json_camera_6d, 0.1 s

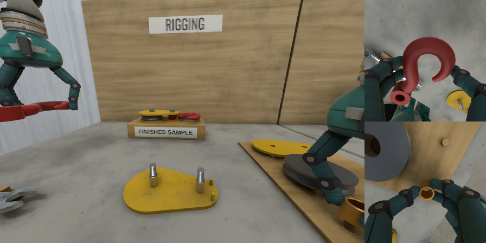R 218 105 153, 0 97 24, 34 22 -91, 14, tips 0 -16 144, 12 14 146, -12 16 146. L -323 -37 291, 1 97 23, 81 -15 57, 68, tips 0 47 145, 12 -39 147, -12 -38 147. Base. Head 4 14. Camera 174, 0 -97 -24
{"right": {"position": [0.218, 0.105, 0.153], "rotation": [0.941, -0.085, 0.328, 0.338, 0.224, -0.914], "gripper": 0.014, "thumb": [0.000, -0.016, 0.144], "index": [0.012, 0.014, 0.146], "middle": [-0.012, 0.016, 0.146]}, "left": {"position": [-0.323, -0.037, 0.291], "rotation": [-0.586, -0.185, 0.789, 0.810, -0.145, 0.568], "gripper": 0.068, "thumb": [0.000, 0.047, 0.145], "index": [0.012, -0.039, 0.147], "middle": [-0.012, -0.038, 0.147]}, "base": [0.000, 0.000, 0.000], "head": [0.068, 0.245]}

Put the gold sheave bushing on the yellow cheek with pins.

{"right": {"position": [0.205, 0.073, 0.148], "rotation": [0.872, -0.122, 0.474, 0.489, 0.208, -0.847], "gripper": 0.000, "thumb": [0.000, 0.001, 0.137], "index": [0.012, 0.001, 0.141], "middle": [-0.012, 0.001, 0.140]}, "left": {"position": [-0.323, -0.039, 0.289], "rotation": [-0.586, -0.185, 0.789, 0.810, -0.144, 0.568], "gripper": 0.053, "thumb": [0.000, 0.020, 0.141], "index": [0.012, -0.018, 0.143], "middle": [-0.012, -0.018, 0.143]}, "base": [0.000, 0.000, 0.000], "head": [0.067, 0.245]}
